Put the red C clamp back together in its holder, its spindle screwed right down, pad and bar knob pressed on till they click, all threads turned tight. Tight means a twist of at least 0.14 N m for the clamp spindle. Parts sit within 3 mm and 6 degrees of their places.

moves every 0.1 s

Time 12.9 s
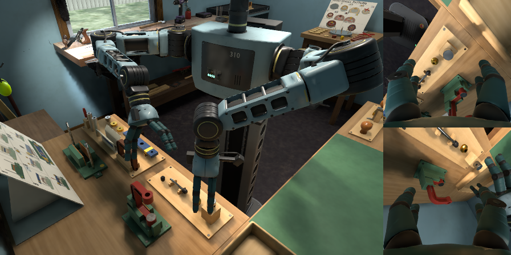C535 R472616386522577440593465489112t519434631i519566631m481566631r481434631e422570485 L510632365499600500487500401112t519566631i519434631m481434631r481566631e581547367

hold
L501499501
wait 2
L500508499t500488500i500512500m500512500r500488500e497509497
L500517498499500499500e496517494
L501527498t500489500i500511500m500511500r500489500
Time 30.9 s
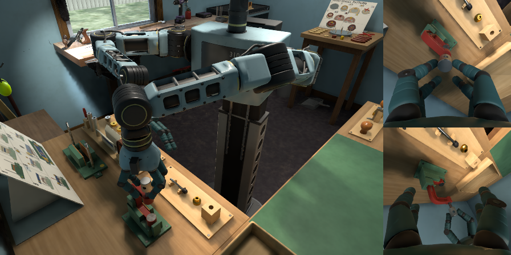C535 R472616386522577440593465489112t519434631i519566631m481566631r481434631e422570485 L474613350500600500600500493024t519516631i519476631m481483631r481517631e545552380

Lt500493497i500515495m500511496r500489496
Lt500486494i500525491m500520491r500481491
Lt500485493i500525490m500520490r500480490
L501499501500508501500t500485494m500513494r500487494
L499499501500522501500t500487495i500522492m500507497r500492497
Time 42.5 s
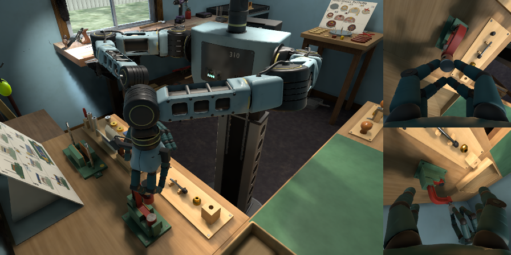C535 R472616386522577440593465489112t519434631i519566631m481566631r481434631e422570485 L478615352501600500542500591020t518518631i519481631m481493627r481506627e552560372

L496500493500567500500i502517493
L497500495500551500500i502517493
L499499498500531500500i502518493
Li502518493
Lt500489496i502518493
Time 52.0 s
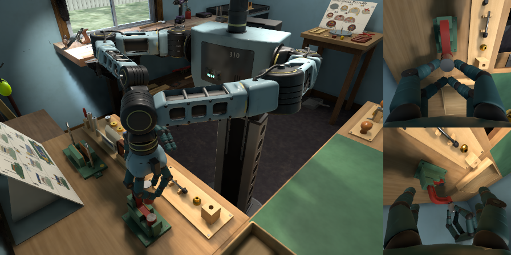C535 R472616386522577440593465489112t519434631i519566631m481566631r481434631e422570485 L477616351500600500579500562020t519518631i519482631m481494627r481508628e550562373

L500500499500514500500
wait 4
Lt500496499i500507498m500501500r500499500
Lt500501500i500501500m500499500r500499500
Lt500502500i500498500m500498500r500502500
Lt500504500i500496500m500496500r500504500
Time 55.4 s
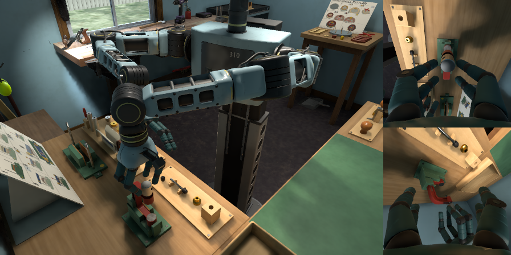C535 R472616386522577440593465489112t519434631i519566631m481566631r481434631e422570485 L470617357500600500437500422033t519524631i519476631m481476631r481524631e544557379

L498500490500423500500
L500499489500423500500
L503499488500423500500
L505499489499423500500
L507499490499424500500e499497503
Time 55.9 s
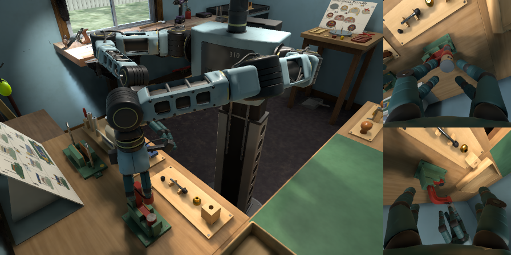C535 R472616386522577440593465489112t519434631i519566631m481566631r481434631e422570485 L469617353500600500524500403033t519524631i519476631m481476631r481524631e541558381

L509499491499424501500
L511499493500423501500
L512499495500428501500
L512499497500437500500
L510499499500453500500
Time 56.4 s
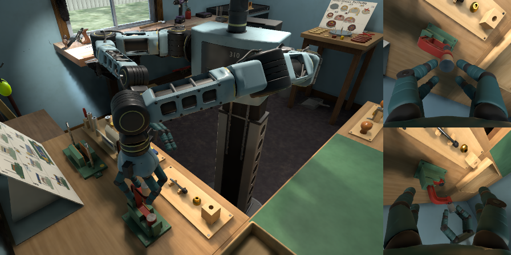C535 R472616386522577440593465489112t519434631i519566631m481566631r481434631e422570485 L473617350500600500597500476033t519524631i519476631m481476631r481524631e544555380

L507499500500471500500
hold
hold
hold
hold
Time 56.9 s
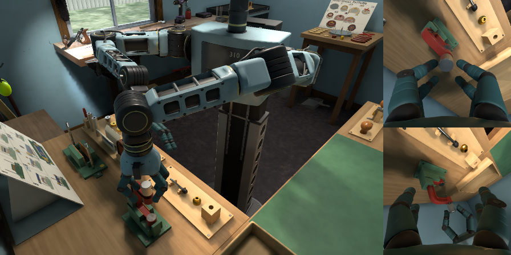C535 R472616386522577440593465489112t519434631i519566631m481566631r481434631e422570485 L474616349500600500600500501033t519524631i519476631m481476631r481524631e545553379

hold
Lt500495500i500504500m500504500r500495500
hold
Lt500495500i500504500m500504500r500495500
Lt500495500i500504500m500504500r500495500
Lt500496500i500499500m500504500r500496500
Lt500499500i500501500m500502500r500499500
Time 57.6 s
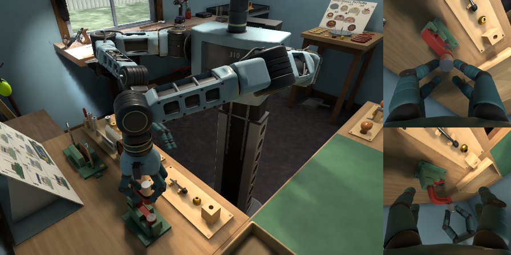C535 R472616386522577440593465489112t519434631i519566631m481566631r481434631e422570485 L474616350500600500600500501023t519518631i519479631m481482631r481517631e545553379

Lt500492497i500514495m500512496r500488495
Lt500485493i500527489m500522490r500477489
L500500501500507500500t500482491i500530486m500525487r500474486
L498499501500520500500t500484493i500526488m500514492r500485492
L495499502500538500500t500485494i500525489m500511495r500489495
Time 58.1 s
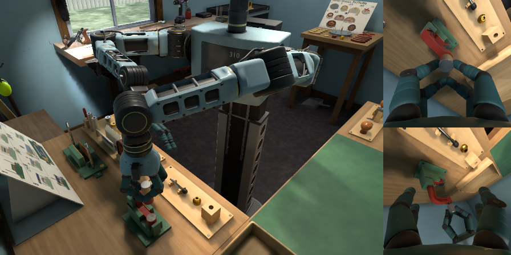C535 R472616386522577440593465489112t519434631i519566631m481566631r481434631e422570485 L474617349500600500600500495019t519516630i519481631m481494626r481505626e545554379

L493499503500554500500t500486495i500524490m500510496r500490496
L492499506500566500500t500487495i500523491m500509496r500491496
L492499508500573500500i500521491m500508496r500492496
L493499510500576500500t500488496i500520493m500507497r500493497
L495499512500577501500t500489496i500519493m500506497r500494497
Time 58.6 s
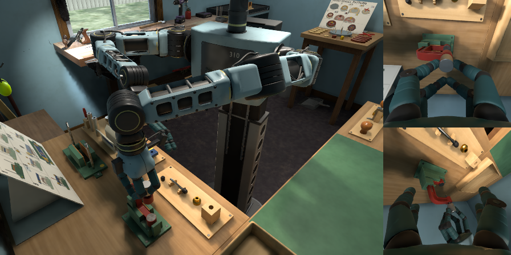C535 R472616386522577440593465489112t519434631i519566631m481566631r481434631e422570485 L470617351500600500563500423019t519516630i519481631m481493627r481505627e541557381

L497499513501577501500i500518494m500505498r500495498
L500499514501577500500t500490497i500517494m500504498r500496498
L503499514500577500500i500516494
L505499514500577500500m500503498r500497498
L508499513500577501500t500491497i500515495m500503499r500498499
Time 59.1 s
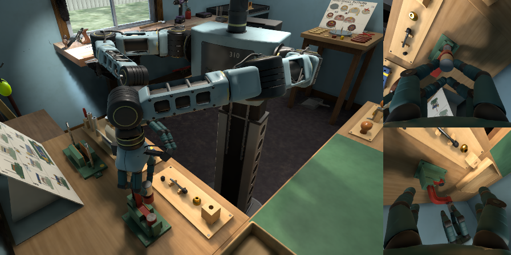C535 R472616386522577440593465489112t519434631i519566631m481566631r481434631e422570485 L469617356500600500467500406020t519517631i519481631m481493627r481505627e543558380

L510500511500577500500i500514495m500502499e510497493
L511499509500576500500
L513499507500576500500r500498499
L514499505501577500500
L515499503501577500500
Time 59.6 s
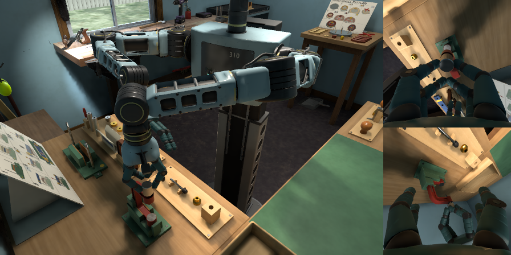C535 R472616386522577440593465489112t519434631i519566631m481566631r481434631e422570485 L473617359500600500402500479020t519517631i519481631m481492627r481506627e548556376

L515499500500577500500
L514499497500577500500
L513499495500577500500
L512500492500577500500
L510499490500577500500
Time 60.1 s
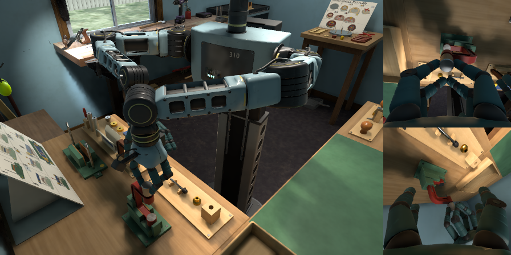C535 R472616386522577440593465489112t519434631i519566631m481566631r481434631e422570485 L477617358501600500432500573020t519517631i519481631m481492627r481506627e553558373

L508499489500577500500e502504498
L505499488500577500500
L503499488500576500500
L500500488501577501500
L497499489500577501500
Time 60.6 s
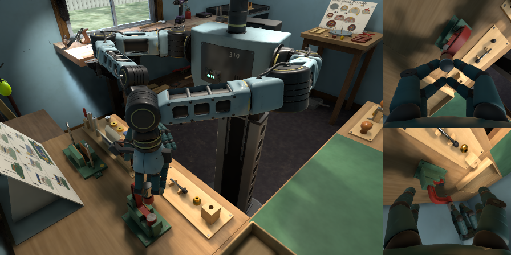C535 R472616386522577440593465489112t519434631i519566631m481566631r481434631e422570485 L478618353501600500527500596020t519517631i519481631m481492627r481506627e553560372

L496500491500572501500
L495499493500563500500
L496499495500548500500
L498499498500529500500
Lt499491497i501514495m500502499
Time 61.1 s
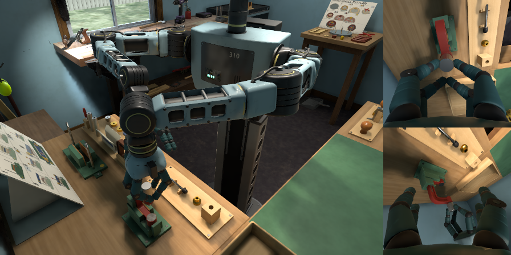C535 R472616386522577440593465489112t519434631i519566631m481566631r481434631e422570485 L476618350501600500587499550020t519517631i519481631m481492627r481506627e550563373

Li501514495
Li501514495
Li501514495
Li501514495
Lt500496499i501507498m500501500r500499500
Lt501500500i500499500m500500501r500501500
Lt500502500i500498500m500498500r500502500
Lt500504500i500496500m500496500r500504500
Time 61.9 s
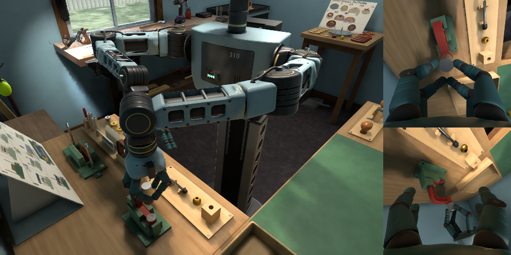C535 R472616386522577440593465489112t519434631i519566631m481566631r481434631e422570485 L476618350500600500589500546023t519518631i519479631m481492628r481507627e549563374

Lt500507500i500494500m500490501r500511502
Lm500488502r500513503
Lt500503500i500499500m500489502r500512503
Lm500492502r500509502
L503499501500493500500
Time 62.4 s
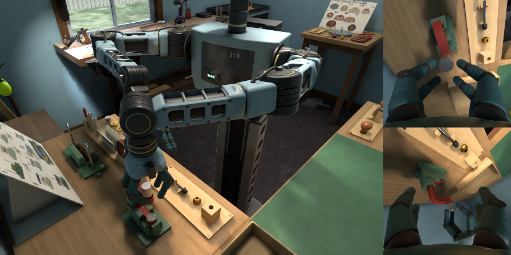C535 R472616386522577440593465489112t519434631i519566631m481566631r481434631e422570485 L476618350500600500589500546034t519525631i519474631m481479630r481521630e549563374

L504499503500480500500
L506499504500463500500
L508500507500446500500m500499500r500501500
L508500510500434500500e507494496
L507500512500427500500r500501500e507492497
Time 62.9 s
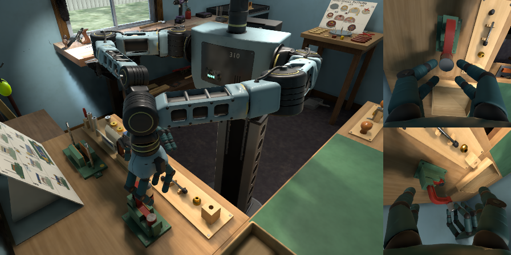C535 R472616386522577440593465489112t519434631i519566631m481566631r481434631e422570485 L478618352501600500557500582033t519525631i519475631m481476631r481524631e552562372

L505499513500424500500
L503499513500423500500
L500499513500423500500
L498499512500423500500
L495499511500424500500
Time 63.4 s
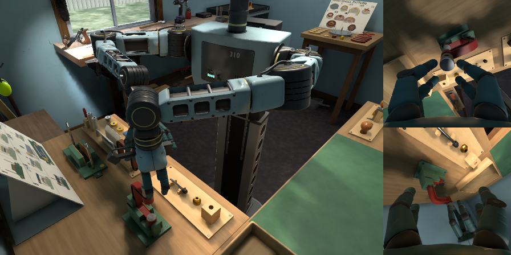C535 R472616386522577440593465489112t519434631i519566631m481566631r481434631e422570485 L478618356500600500460500592033t519525631i519475631m481476631r481524631e553559372

L493500510500423500500
L491500508500423500500
L490500506500423500500e486496510
L489499504500423500500
L489499501500423500500
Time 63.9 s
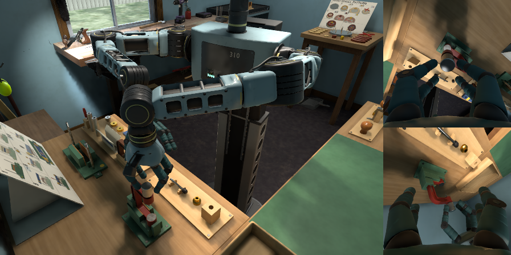C535 R472616386522577440593465489112t519434631i519566631m481566631r481434631e422570485 L474618359500600501401500513033t519525631i519475631m481476631r481524631e550557375

L490499499500423500500
L491499497500424500500
L492499494500424500500
L493499492500424500500
L495500490500423500500
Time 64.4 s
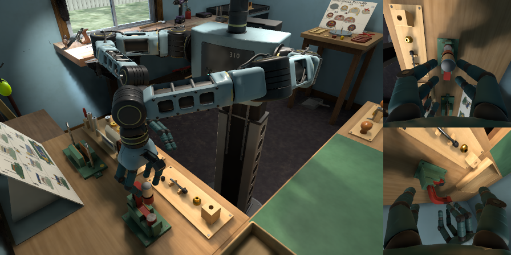C535 R472616386522577440593465489112t519434631i519566631m481566631r481434631e422570485 L470618357500600501437500423033t519525631i519475631m481476631r481524631e544557378

L497500490500423500500
L500500489499423499500
L502499489499423499500
L505499489500423500500
L507499490500423500500
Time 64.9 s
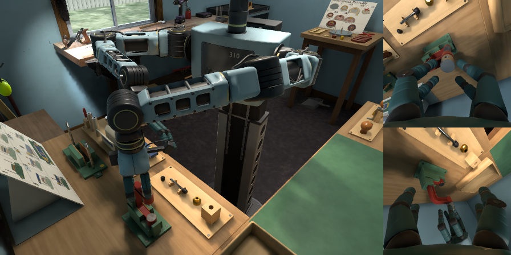C535 R472616386522577440593465489112t519434631i519566631m481566631r481434631e422570485 L469618353500600500534500406033t519525631i519475631m481476631r481524631e541558381

L510499491500424500500e502495499
L511499493500424500500
L512499495499428500500
L512499497500437500500
L510500499500452500500
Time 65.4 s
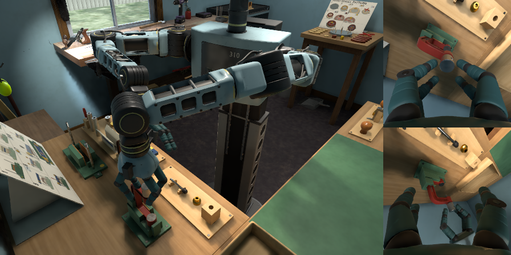C535 R472616386522577440593465489112t519434631i519566631m481566631r481434631e422570485 L473618350500600500597500475033t519525631i519475631m481476631r481524631e544555379

L507500500500471500500
L504499500
hold
hold
hold
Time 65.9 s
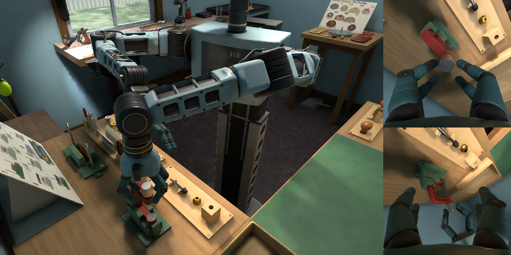C535 R472616386522577440593465489112t519434631i519566631m481566631r481434631e422570485 L474618350500600500600500501033t519525631i519475631m481476631r481524631e545554379

hold
Lt500495500i500506500m500504500r500495500
hold
Lt500495500m500504500
Lt500495500i500506500m500504500r500495500
Li500501499m500504500
Lt500500499m500504500r500496500
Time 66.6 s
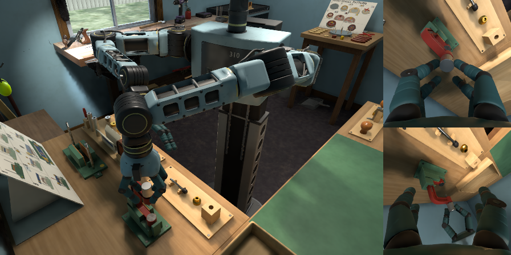C535 R472616386522577440593465489112t519434631i519566631m481566631r481434631e422570485 L474618350500600500600500500023t519519632i519480632m481481631r481518631e545554379

L502500501t500494498i500510497m500507498r500493498
Lt500485494i500524490m500519492r500481491
Lt500478490i500534483m500528485r500472484
Lt500480491i500531484m500521488r500479488
L501499501500507500500t500482493i500529487m500513494r500487494
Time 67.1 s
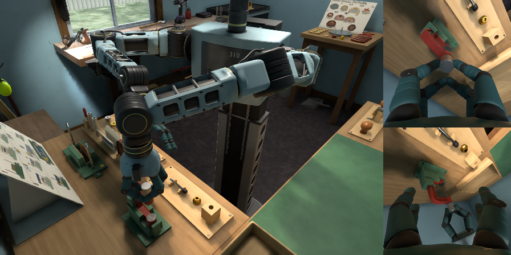C535 R472616386522577440593465489112t519434631i519566631m481566631r481434631e422570485 L474618350500600500600500500019t519517630i519481631m481494626r481505626e545554379

L499499501500520500500t500486495i500524490m500508496r500492497
L496499502500538500500t500492498i500515495m500500501r500500501
L493499503500555500500t500494498i500512496m500497501r500503501
L492500506500567500500
L492500508500573500500t499492498i500514496m500500499r500500499
